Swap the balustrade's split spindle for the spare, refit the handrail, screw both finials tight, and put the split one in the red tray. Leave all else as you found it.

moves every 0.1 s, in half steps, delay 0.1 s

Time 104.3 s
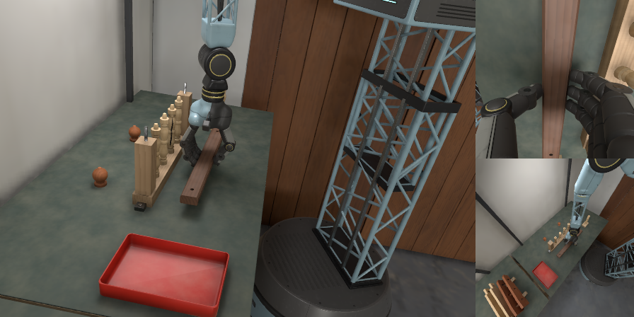C529 R496631474500600500401500512038t500469675i530530678m500530678r470530678e500447475

R500538500t500521493i500488497m500487497r500488497
R500518500t500507498i500496499m500496499r500496499
R500504500t500499500i500501500m500501500r500501500
hold
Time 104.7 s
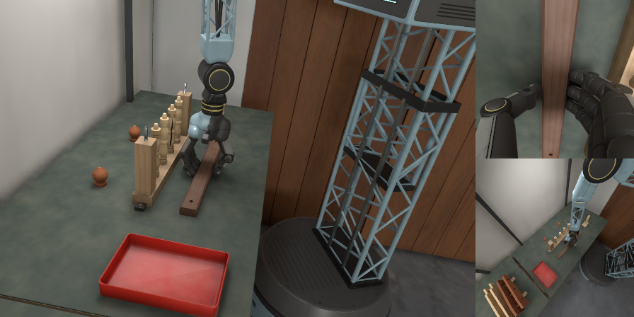C529 R496636473500600500401500512039t500468675i530531678m500531678r470530678e499452474

Ri500501500m500501500r500501500
Rt500499500i500501500m500501500r500501500
Rt500498500i500503500m500503500r500503500
Rt500493500i500507500m500507500r500507500
R501502502t500489500i500507500m500510500r500509500
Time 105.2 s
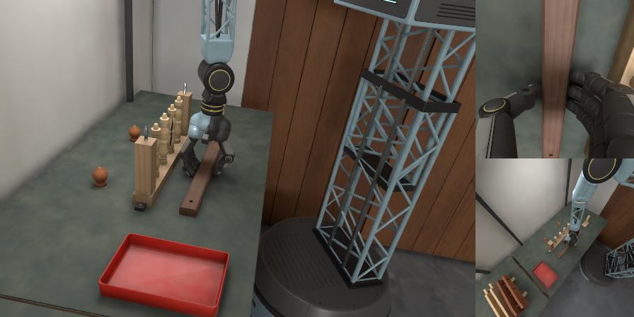C529 R496636473500600500401500512045t500466675i530535678m500534678r470534678e499452474

Rt500489500m500509500r500509500
Rt500491500m500507500r500507500
Rt500494500
Rt500498500m500501500r500501500
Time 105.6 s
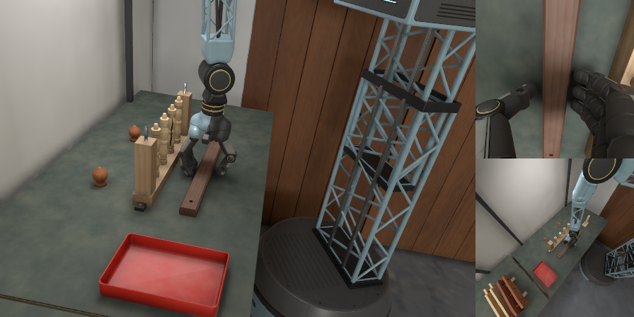C529 R496636473500600500401500512064t500455675i530539678m500542678r470543678e499452474

Rt500504500i500498500m500498500r500498500
Rt500514498i500494499m500493499r500493499
Rt500523495i500489498m500488498r500488498
Rt500524494i500489498m500487498r500487498
R500498500t500492502i500506501m500503501r500503501
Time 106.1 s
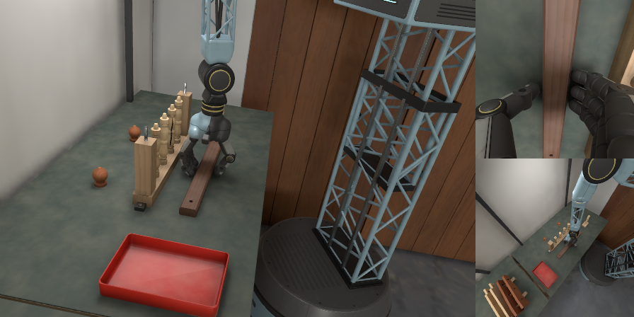C529 R496637474500600500401500512042t500469673i530533677m500534676r470534676e498452475

R500486500t500486504i500508502m500507502r500507502
R500470500500496500500t500485504i500509502m500508502r500507502
R500446500500492500500t500493501i500503500m500503500r500503500
R500424500500490500500t500499500
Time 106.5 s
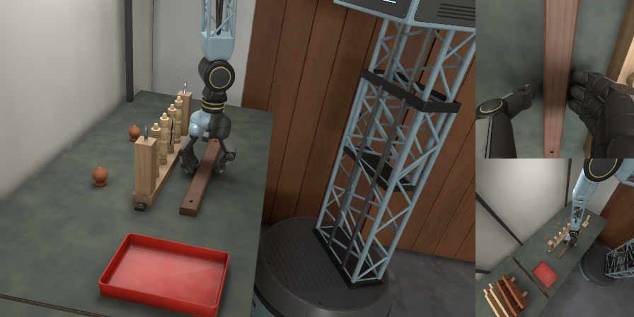C529 R496632473500600500401500510059t500457677i530541679m500540678r470540678e500446475

R498404501500486500500i500499500
R498388501502482499500i500499500
R499380498502482499500
R499378498500480500500t500502500i500499500m500499501r500499501
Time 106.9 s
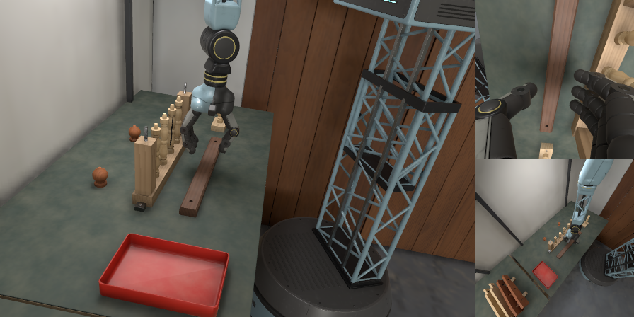C529 R496613474499600500400499500059t500457676i530540678m500540678r470540678e505429476

R493384504498472501500t500503499i500498500m500499500r500499500
R486392509499460506500t500502500m500499500r500499500
R478412511500446510500t500503500m500499500r500499500
R470434514500436516500t500508498i500496499m500496499r500496499
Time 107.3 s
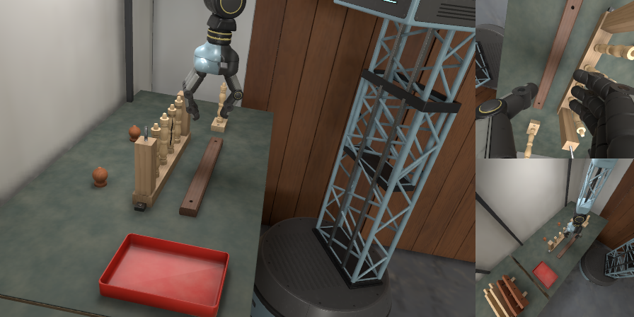C529 R494588474497600499402496479056t500459676i530539678m500539678r470539678e516406482

R464462519502428522500t500502500i500497500m500497500r500497500
R461482522505424525500t500505499i500497500m500497500r500497500
R461494519508424525500t500513497i500493499m500493499r500493499
R458498519510426528500t500502500i500498500m500498500r500498500e517514439
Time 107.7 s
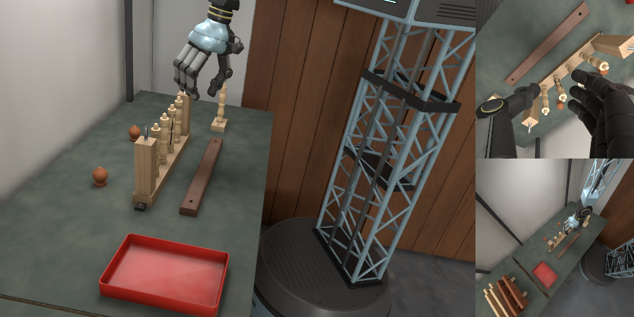C529 R486578479481598494434483427048t500465675i530535678m500536678r470536678e522398484

R460502520514426530500t500500501i500499500
R461502519517426530500t500503500i500497500m500497500r500497500
R460500520520430533500t500499501i500500501m500500501r500500501
R461502522521434532500t500500501i500497501m500497501r500497501
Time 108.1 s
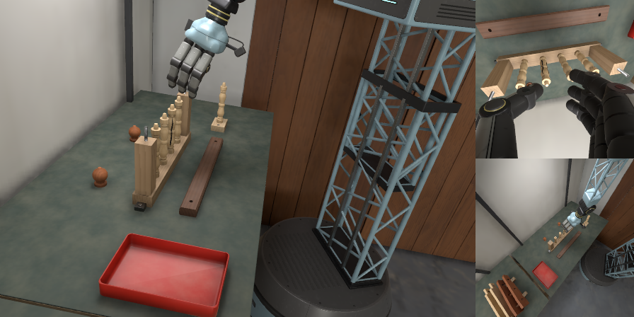C529 R476578483465593489488484402039t500469675i530531678m500532678r470532678e526405466

R467510517521444529500t500503500i500498500m500498500r500499500
R475520513518458524500t500510498i500494499m500495499r500495499
R484528508510476515500t500501500i500499500m500499500r500499500
R493530504505490506500t500497501m500499500r500499500
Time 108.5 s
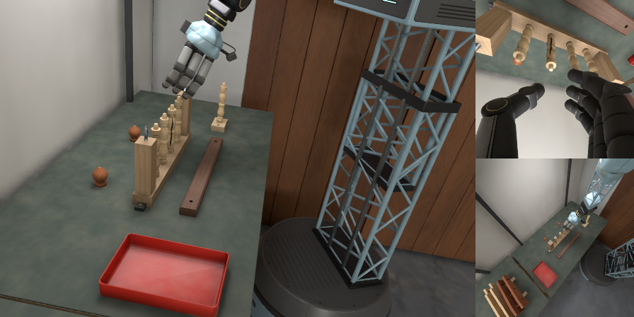C529 R470581486454587485528498404032t500474675i530528678m500529678r470529678e526418451

R498518504503498503500
hold
hold
hold
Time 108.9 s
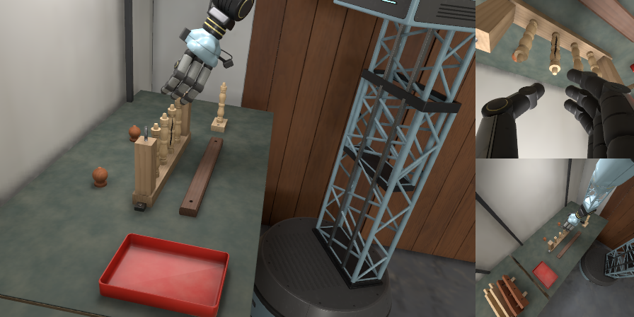C529 R469584487453587485530500405036t500470676i530529678m500529678r470530678e526422449

R498516501r500499500
R500532500t500501500i500499500m500499500
R500550500r500498500
R498560501m500499500r500499500
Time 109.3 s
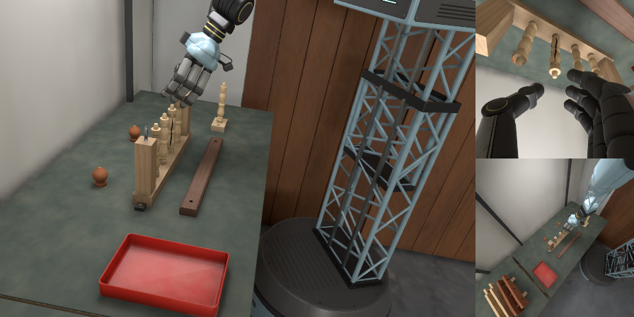C529 R469589486452587485530500405036t500470676i530528678m500529678r470529678e524428447

R498554501m500499500r500499500
R498538501
R501518502
R501506502
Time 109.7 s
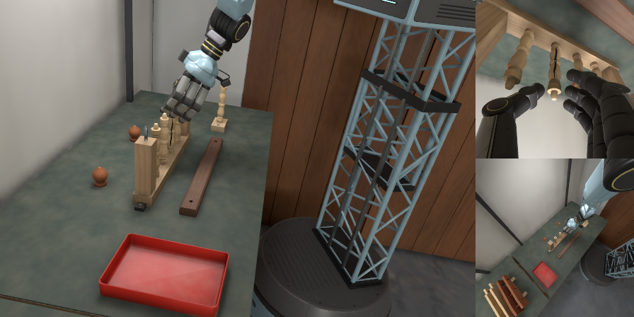C529 R469599487452587485530500405034t500470676i530528678m500528678r470528678e521438445

hold
Rt500502500i500498500m500499500r500499500
R500498500t500505500i500495500m500496500r500496500
Ri500495500m500496500r500496500
Rt500505500i500495500m500496500r500496500
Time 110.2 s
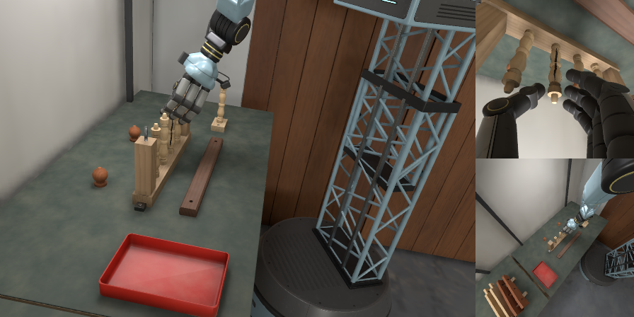C529 R469599487452587485530500405029t500473676i530525678m500526678r470526678e521438445

Rt500505500i500495500m500496500r500496500
Rt500504500i500496500m500496500r500496500
Rt500501500i500499500m500499500r500499500
Rt500509497i500496499m500496499r500497499
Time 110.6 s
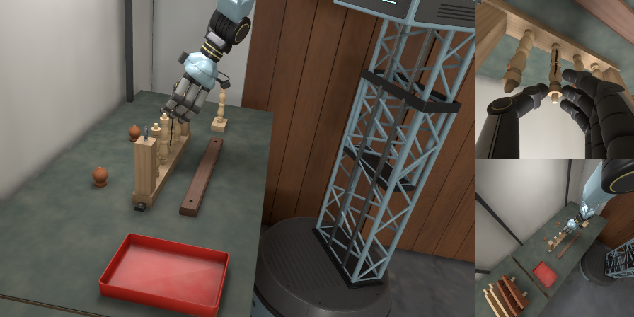C529 R469599487452587485530500405022t500477676i530520678m500522678r470521678e521438445

Rt500518492i500491496m500491496r500492497
Rt500521491i500489496m500488496r500490497
Rt500515493i500494497r500494497
Rt500512495i500497499m500483495r500496499
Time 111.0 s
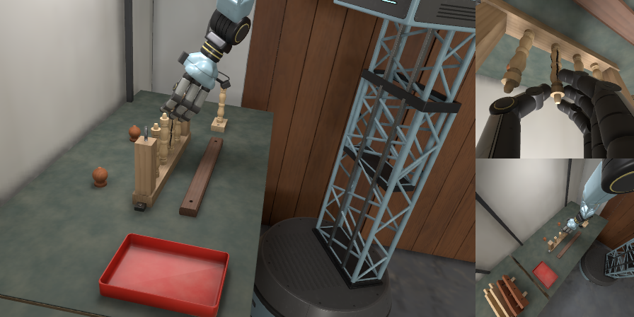C529 R469599487452587485530500405018t500484673i530511675m500526678r470513675e521438445

Rt500509497i500499500m500485496r500499500
Rt500507498i500501501r500501501
Rt500506498m500487496r500502501
R500498500t500504499i500503502m500488498r500503502
